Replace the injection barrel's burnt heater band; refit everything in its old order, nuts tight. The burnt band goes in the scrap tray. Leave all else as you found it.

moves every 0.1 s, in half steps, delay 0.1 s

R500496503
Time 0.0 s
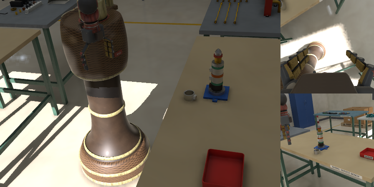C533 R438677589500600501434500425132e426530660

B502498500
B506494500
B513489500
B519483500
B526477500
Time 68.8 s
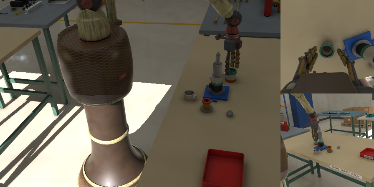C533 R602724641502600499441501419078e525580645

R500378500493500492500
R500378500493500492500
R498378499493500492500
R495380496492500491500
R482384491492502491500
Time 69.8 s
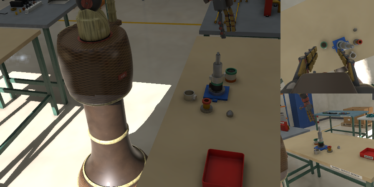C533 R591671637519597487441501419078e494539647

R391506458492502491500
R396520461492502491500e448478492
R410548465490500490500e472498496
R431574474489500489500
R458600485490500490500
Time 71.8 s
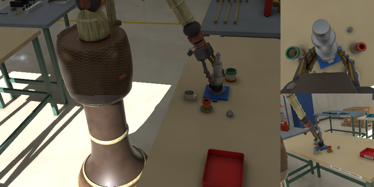C533 R577723612540587470440500420078e491575640

hold
hold
R497498500500500500488
R496500499500500500468
hold
hold
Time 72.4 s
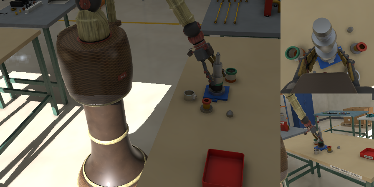C533 R577723612540587470440500420078e491576640

hold
hold
hold
hold
hold
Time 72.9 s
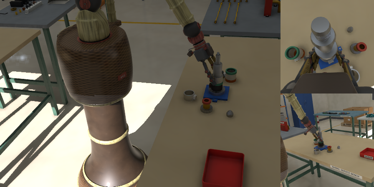C533 R577723612540587470440500420057e491576640

hold
hold
R497494500
R497478500
R497458500
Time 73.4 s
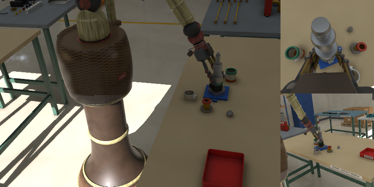C533 R577723612540587470440500420056e491576640

R497432500
R496418499
R497412500
R497412500
R498412499
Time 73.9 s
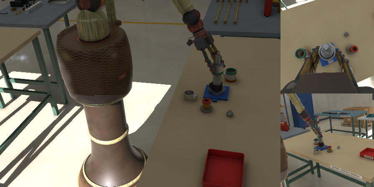C533 R577706612540587471441500420056e487563640

R498410499
R496412499
R497414500
R497426500
R497440500
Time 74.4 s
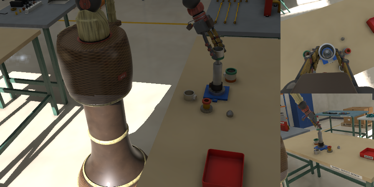C533 R577685612540587470441500420056e483545641

R497460500
R498470499
hold
hold
Re514498498
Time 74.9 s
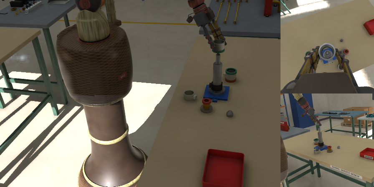C533 R578678612540587470440500420056e480538641

hold
R497494500
hold
R503494510
R514494524500498500500
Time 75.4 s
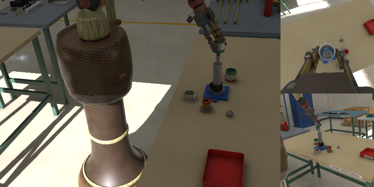C533 R578678612540587470440500420056e481538641

R531500542498496499500
R546506559498496499500
R549520567500496500500
R551532565501494498500
R544550557501494498500
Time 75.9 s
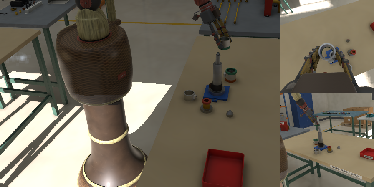C533 R588681625540587471443499418056e487541646

R536560548501494498500
R528570542501494498500e555564518
R523576536501494498500e556566516
R519582530
R519582528501496498500
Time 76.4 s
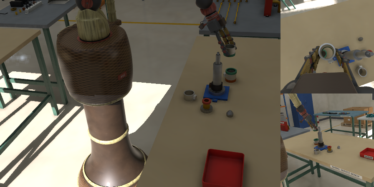C533 R597699636541587473446499416056e500555651

R516582525501496498500
R511580521500496497500
R507570513500496497500
R502554507
R499536502
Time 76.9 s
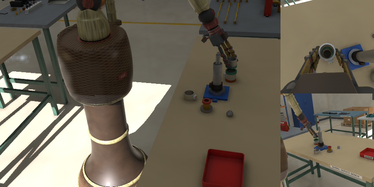C533 R602719642543587474449499414056e508574655

R497522500
R496512499500500500522
hold
hold
hold
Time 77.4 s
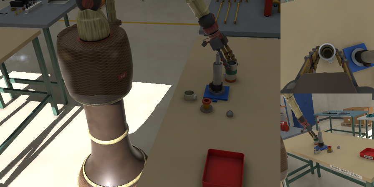C533 R602724642543587474449500414057e509579655

hold
hold
hold
hold
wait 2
R485474506
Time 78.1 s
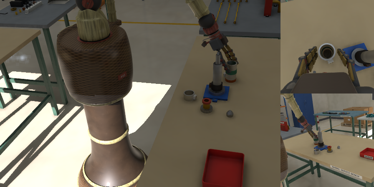C533 R602724642543587474449500414078e509579655

R473452512
R455432513
R435434508500502500500
R422460489500504500500
R413494468500506500500
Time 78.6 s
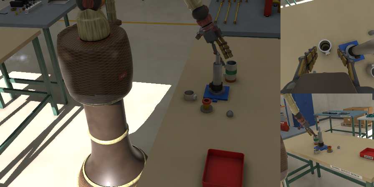C533 R592712644543586474448500414078e501569656

R409524451502508501500e465504480
R412530446500508500500
R411534445499508502500
R415532446499506502500
R438532443500506500500e481522475
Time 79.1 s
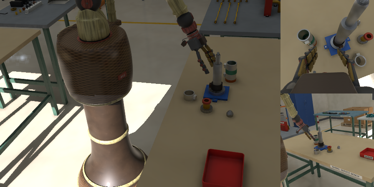C533 R571719632541587472443500418078e487569651

R469532440500506500500
R509530441
R540524445e548530474
R550518456e555526475
R546512465e549522480
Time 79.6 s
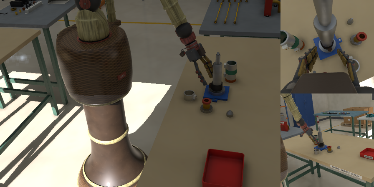C533 R570727617540587471441500419078e488575643

R530506475e534518486
R515500484
R505496494
R501496498
hold
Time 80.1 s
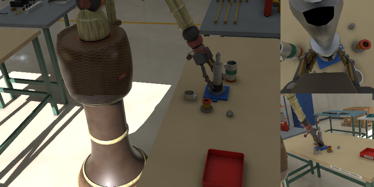C533 R576729613540587471441500420078e494578640

hold
hold
R497498500500500500485
R497500500500500500465
hold
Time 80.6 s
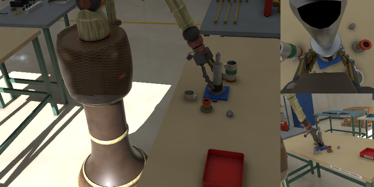C533 R577729613540587470441500420078e495579640

hold
hold
hold
hold
hold
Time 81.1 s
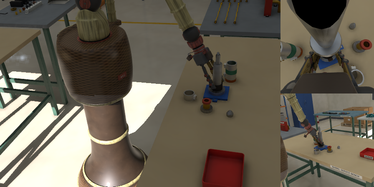C533 R577729613540587470441500419055e495579640

hold
hold
hold
R496492499
R496472499
